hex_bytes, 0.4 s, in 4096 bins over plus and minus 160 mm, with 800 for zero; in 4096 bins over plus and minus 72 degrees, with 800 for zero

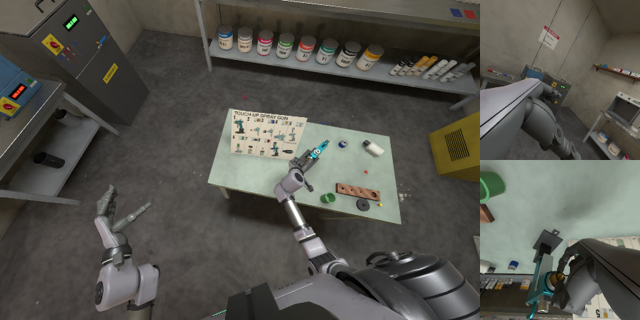R 349 764 297, 73 4 68, -22 96 18, 6, tips 15 31 108, 22 59 110, 5 44 66, -12 41 58, -27 38 53. L -341 506 69, 25 36 90, 91 22 -34, 96, tips 15 12 123, 26 -105 124, 5 -106 125, -16 -106 122, -40 -102 103. Base. Head -18 69. Camera 958, 0 93 36, 100 0 0

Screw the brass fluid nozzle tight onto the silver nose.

7FF7D380A8037E0B50FFF8008008008007ED80580080E7E17FE8107EB7FF8037EF800800800800800800000800800800800800800800800800800800800800800800800800800800800
